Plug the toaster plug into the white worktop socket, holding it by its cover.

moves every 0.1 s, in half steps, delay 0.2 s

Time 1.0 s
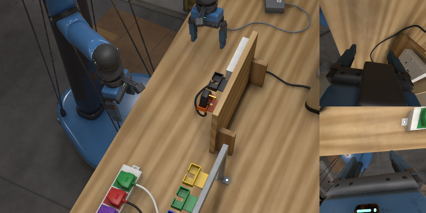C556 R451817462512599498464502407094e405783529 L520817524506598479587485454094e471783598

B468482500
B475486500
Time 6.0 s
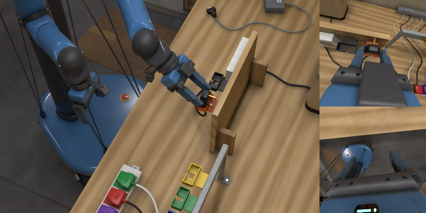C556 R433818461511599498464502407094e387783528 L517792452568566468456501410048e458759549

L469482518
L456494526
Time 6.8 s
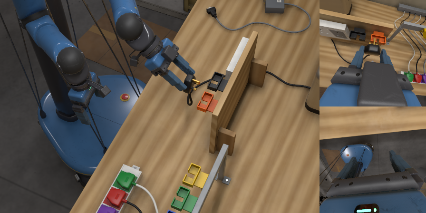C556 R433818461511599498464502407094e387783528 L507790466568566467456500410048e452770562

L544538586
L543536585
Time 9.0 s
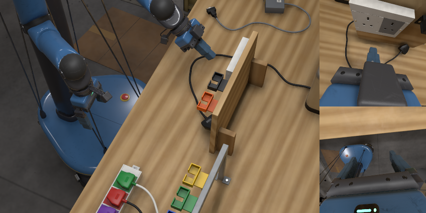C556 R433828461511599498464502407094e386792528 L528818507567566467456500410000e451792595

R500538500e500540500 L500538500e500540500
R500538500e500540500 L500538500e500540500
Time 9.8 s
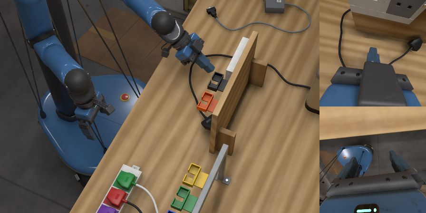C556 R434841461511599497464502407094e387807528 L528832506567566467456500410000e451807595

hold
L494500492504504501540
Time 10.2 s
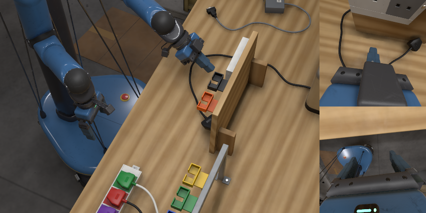C556 R433841461511599498464502407094e387806528 L528832507567566467456500410000e451806595

L473500442524518505540
L471502432526520507540
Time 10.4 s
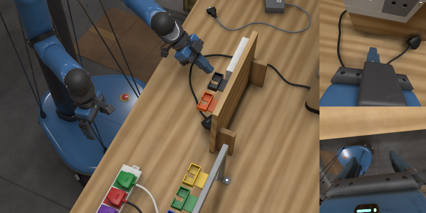C556 R433841461511599498464502407094e387806528 L526832503565569468452504412010e453805590

L473506428526522510500
L477508426525524511500
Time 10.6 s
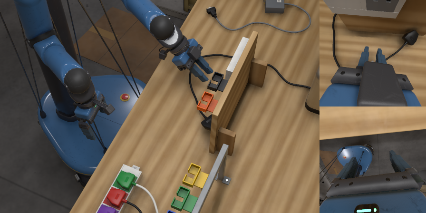C556 R433841461511599498464502407094e387806528 L524832498562572470447510416032e454804587

L481508428525524511500
L486508432525524511500
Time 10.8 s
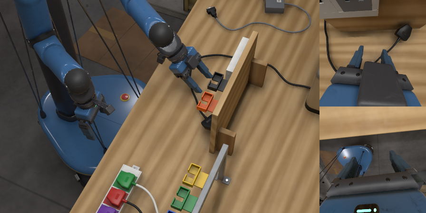C556 R433841461511599498464502407094e387806528 L520833488556578473438518424057e458800574

L487510438522524511500
L493508454518524510500
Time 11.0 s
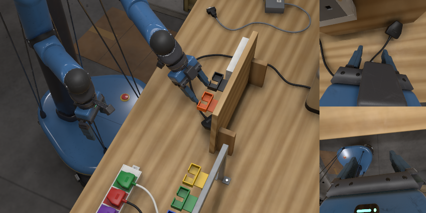C556 R433841461511599498464502407094e387806528 L518834480550583476431522432057e460795565

L495506469516520509500
L498504485510512506500
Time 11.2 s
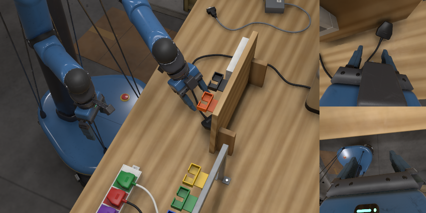C556 R433841461511599498464502407094e387806528 L517835475546586478425524438057e462792562

L498502493503506503500
hold
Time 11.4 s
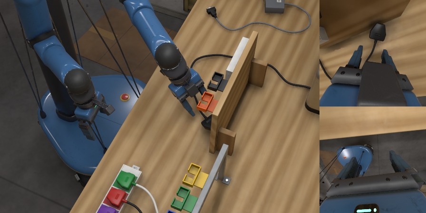C556 R433841461511599498464502407094e387806528 L517836470541589481419526447057e464787556

L498498499500500500500
hold
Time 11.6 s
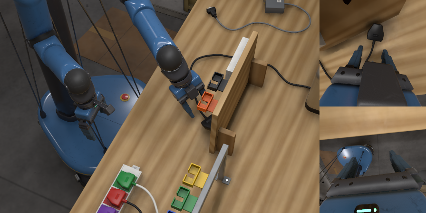C556 R433841461511599498464502407094e387806528 L517836470540590481418525448057e464787556

hold
L507506492
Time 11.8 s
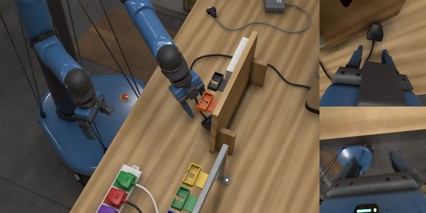C556 R433841461511599498464502407094e387806528 L516836470540590481418525448057e464787556

L513512485503500500500
L518516479
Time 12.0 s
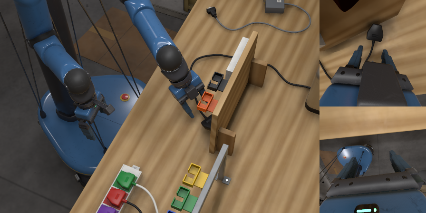C556 R433841461511599498464502407094e387806528 L516836470540590481418526448057e464787556

L520518477503500500500
L520516477
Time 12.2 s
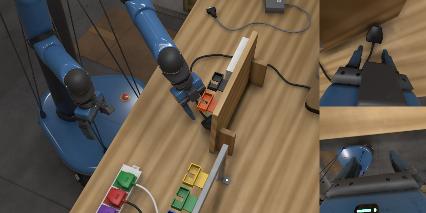C556 R433841461511599498464502407094e387806528 L518838468540590482418526449057e466783552

L518514479
L513510485
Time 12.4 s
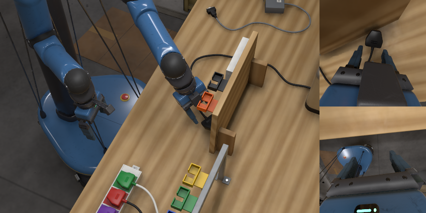C556 R433841461511599498464502407094e387806528 L520840466540590483418527449057e467781550

L508506491500500500500
L505504494
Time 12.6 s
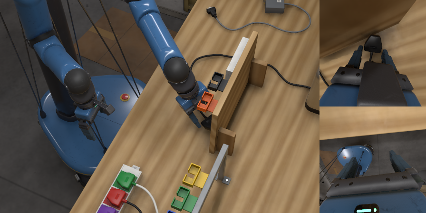C556 R433841461511599498464502407094e387806528 L522842463540590483418527449057e469776545

L505502494
L503502497
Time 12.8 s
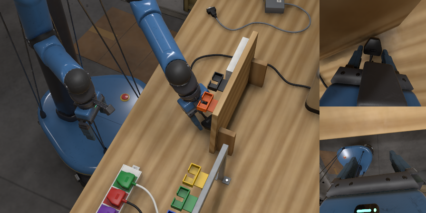C556 R433841461511599498464502407094e387806528 L523842462540590483418527449057e470775545

L501500498
hold
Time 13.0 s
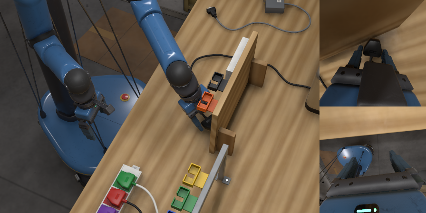C556 R433841461511599498464502407094e387806528 L524843461540590483418527449057e470773543

L500498500500500500460
L500500500500500500460
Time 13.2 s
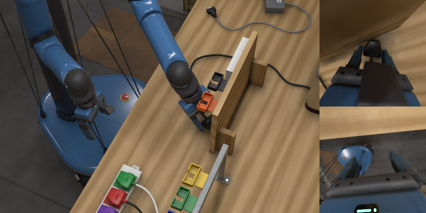C556 R433841461511599498464502407094e387806528 L524843461540590483418527449057e470773543

L500500500500500500460
L499500502500500500460
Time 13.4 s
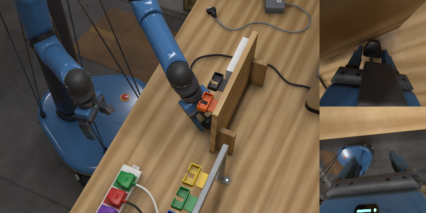C556 R433841461511599498464502407094e387806528 L524843461540590483418527449057e471773543

L499500502500500500490
L500500500500500500490
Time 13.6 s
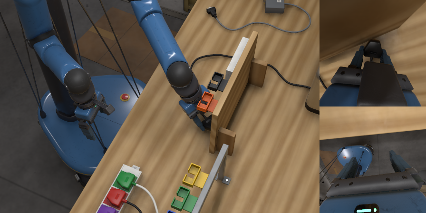C556 R433841461511599498464502407094e387806528 L524843461540590483418527449049e471773543

L500500500500500500490
hold
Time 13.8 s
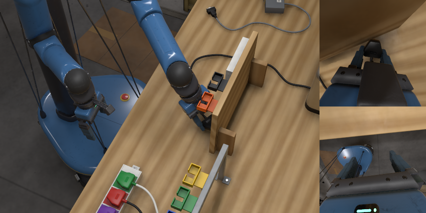C556 R433841461511599498464502407094e387806528 L524843461540590483418527449049e471773543

hold
hold
